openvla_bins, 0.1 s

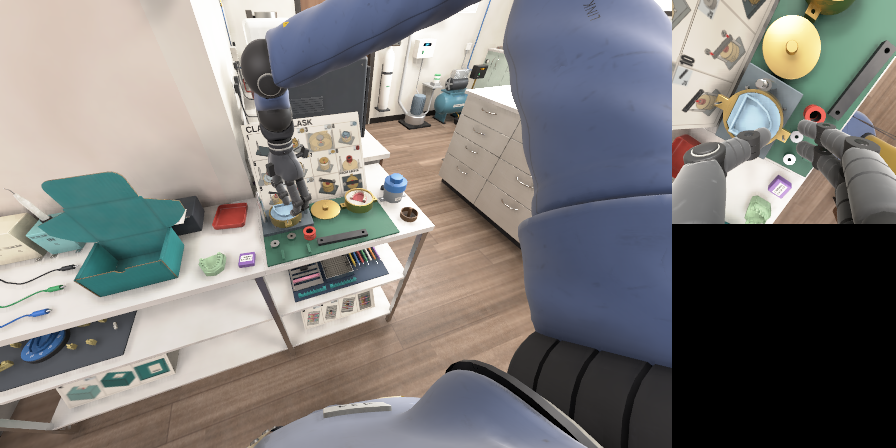R -137 -62 687, 0 70 71, 71 50 -50, 33, tips 0 -28 176, 15 27 178, -15 28 178. Camera 559, 0 -71 -71

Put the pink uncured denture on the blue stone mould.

143 128 129 128 106 105 36 128 128 128 128 128 128 128 128 128
